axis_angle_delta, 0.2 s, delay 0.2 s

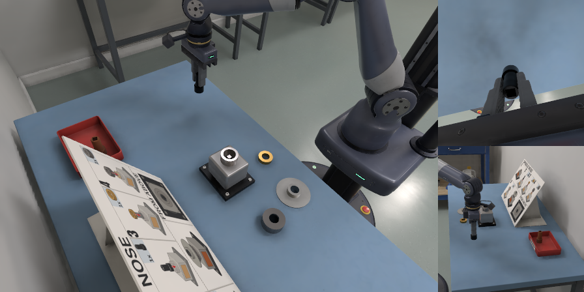R 440 -398 111, 0 0 -100, -2 -100 0, 21. Camera 837 156 612, -43 -48 -76, -78 62 6

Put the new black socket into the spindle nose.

position: 2.4 6.3 4.4; rotation: -0.04 0.03 1.00 1.2; gripper: 1.2
